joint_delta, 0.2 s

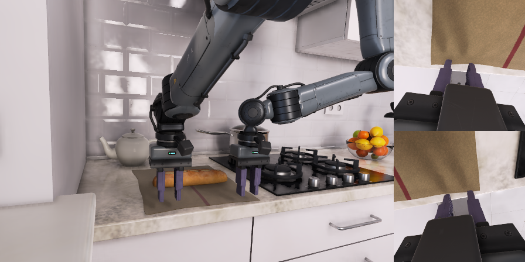R joints -10 13 -67 93 18 -76 60, 139 15 35, 0 0 -100, -18 -98 0, 30. L joints -37 5 -7 107 0 -70 -5, 185 222 39, 0 -1 -100, -24 -97 1, 30. Torso joints 758. Base. Camera -326 451 261, 86 -50 -12, -50 -86 4

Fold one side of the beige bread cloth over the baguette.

R495487514462489530498500 L506492509458506536512500 B500500500
